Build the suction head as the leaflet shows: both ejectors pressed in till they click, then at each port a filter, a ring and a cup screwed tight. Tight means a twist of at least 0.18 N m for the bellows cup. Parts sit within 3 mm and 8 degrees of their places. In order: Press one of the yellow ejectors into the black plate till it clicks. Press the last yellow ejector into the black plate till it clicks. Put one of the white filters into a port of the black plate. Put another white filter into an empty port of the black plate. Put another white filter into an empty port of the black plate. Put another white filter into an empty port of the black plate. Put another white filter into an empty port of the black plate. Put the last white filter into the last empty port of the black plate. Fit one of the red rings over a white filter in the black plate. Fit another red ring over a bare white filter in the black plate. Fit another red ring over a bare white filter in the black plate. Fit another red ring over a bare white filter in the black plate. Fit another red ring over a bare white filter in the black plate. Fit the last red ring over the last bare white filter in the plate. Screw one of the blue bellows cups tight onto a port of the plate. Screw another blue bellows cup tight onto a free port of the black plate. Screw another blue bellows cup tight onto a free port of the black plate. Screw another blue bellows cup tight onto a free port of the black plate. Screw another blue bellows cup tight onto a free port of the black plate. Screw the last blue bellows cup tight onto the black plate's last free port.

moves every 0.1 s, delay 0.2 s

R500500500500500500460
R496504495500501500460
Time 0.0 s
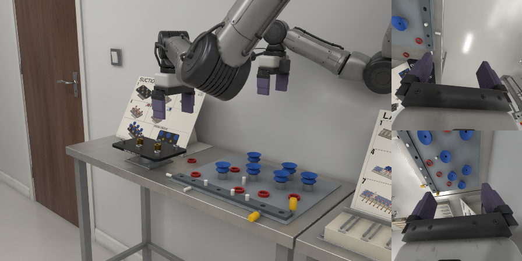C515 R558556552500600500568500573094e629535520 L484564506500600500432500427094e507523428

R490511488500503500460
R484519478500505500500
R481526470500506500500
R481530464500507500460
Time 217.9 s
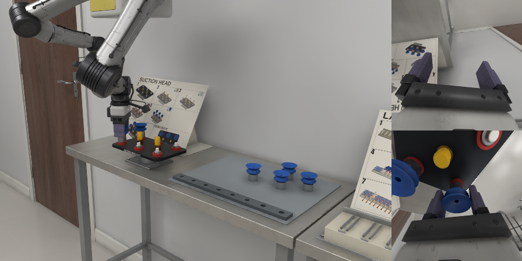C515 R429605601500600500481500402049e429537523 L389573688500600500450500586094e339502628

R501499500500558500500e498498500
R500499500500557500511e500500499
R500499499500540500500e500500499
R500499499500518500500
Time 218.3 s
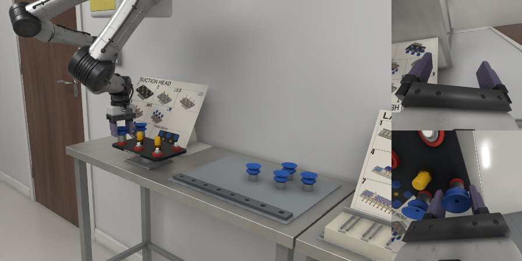C515 R429605601500600500414500449049e426535523 L389573688500600500450500586094e339502628

hold
hold
hold
R500500500500475500500
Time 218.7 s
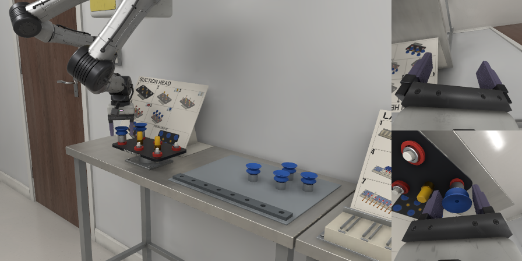C515 R430605601500600500401500483060e425535523 L389573688500600500450500586094e339502628

R500500501500451500500e533521495
R501500501500441500500
R501500500500440500500e542523500
R499500499500439501500
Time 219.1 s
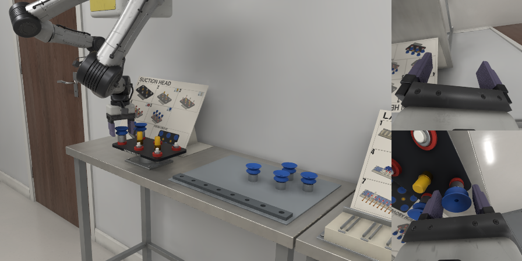C515 R430605602501600500419500441060e432539522 L389573688500600500450500586094e339502628

R500501499500440500500e543519507
R500500500500440500500
R501500501499440500500e543515514
R500500500499440501500
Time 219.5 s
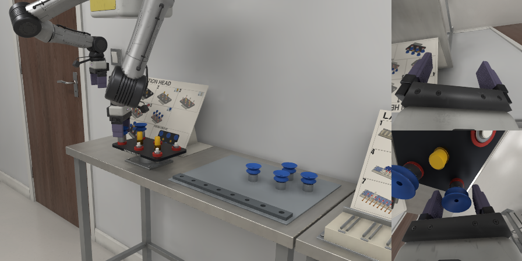C515 R429605601501600501494501400060e449548523 L389573688500600500450500586094e339502628

R500500501499440500500
R500500500500440500500e541508522
R500500500500440501500
R501501500499440501500
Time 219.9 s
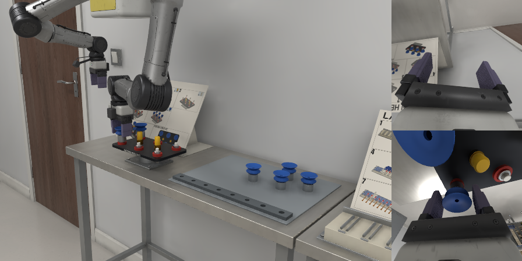C515 R429604601501600500573499432060e466553529 L389573688500600500450500586094e339502628

R500500501499440500500e537500531
R500500501500440500500
R500500501500440500500
R499500500499440501500e530493537
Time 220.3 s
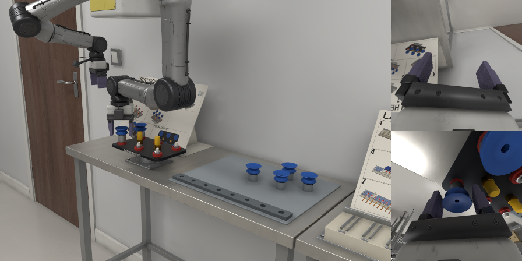C515 R430605601501600500599499513060e483554539 L389573688500600500450500586094e339502628

R499499501499440501500
R501499501500440500500
R500499500500440500500
R499500500500440500500e519483543
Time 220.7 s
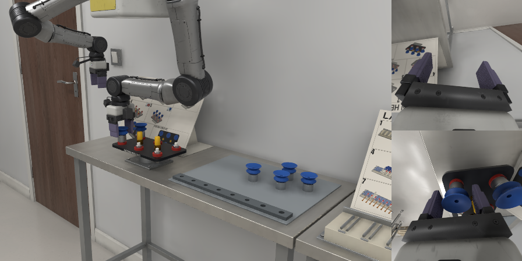C515 R430605601500600500553500585060e496552554 L389573688500600500450500586094e339502628

R500500501500444500460
R500500501499465500460
R500499500499487501460
hold
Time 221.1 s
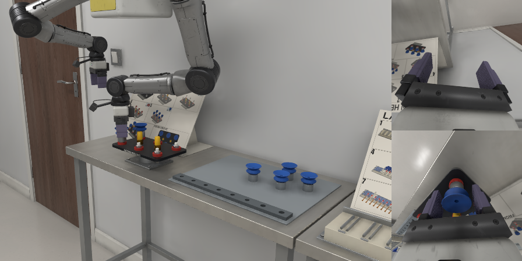C515 R430605601501600501473499596060e504545571 L389573688500600500450500586094e339502628

hold
R500500500500500500460
R499500500500504500490
R499500500500525500490e489514470
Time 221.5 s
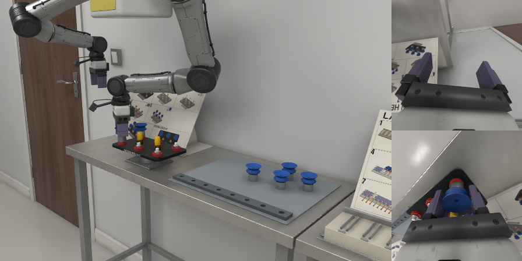C515 R430605601500600500469500595049e505544573 L389573688500600500450500586094e339502628

R499500500500547500490
R499500500500558500500
R499500501500561500500
R499500501500562500500
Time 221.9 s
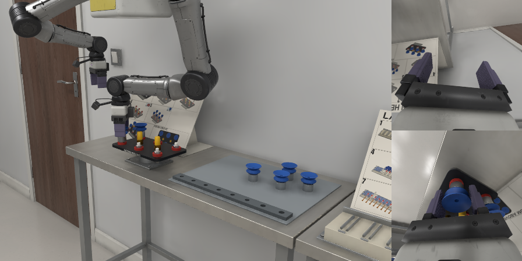C515 R430605601500600500513500599049e501548563 L389573688500600500450500586094e339502629

R499500501500562500500
R499500501500561500500
R499500501500561500500e468504468
R500500501500561500500
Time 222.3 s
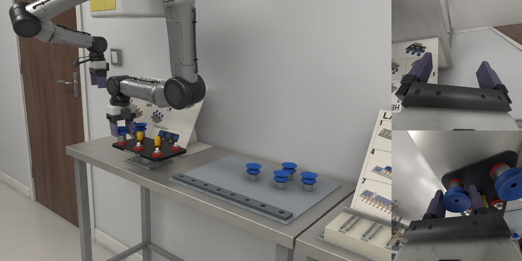C515 R430605601500600500585500553049e490554546 L389573688500600500450500586094e339502628

R500500501500562500500
R500500501500562500500e461496474
R500500501500561500500
R500500501500560500500
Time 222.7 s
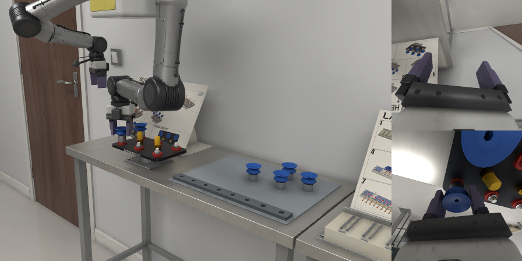C515 R429605601500600500594500467049e475554534 L389573688500600500450500586094e339502628

R500500501500561500500e459489483
R500500501500560500500
R501500501500560499500e459485489
R501500501500561499500
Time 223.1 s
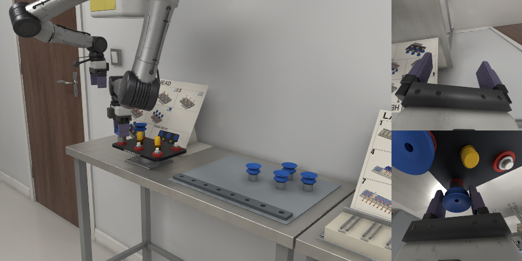C515 R429605601499600500534500406049e458551525 L389573688500600500450500586094e339502628

R501500500500561500500e459481495
R500500500500560500500
R500500500500559500500e461479501
R500500500500559500500e464479504
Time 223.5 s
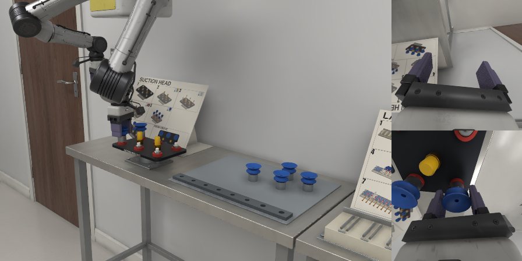C515 R429605601500600500449500414049e440544522 L389573688500600500450500586094e339502628

R500500500500555500512e478486504
R500500500500536500500
R500500499500515500500
hold
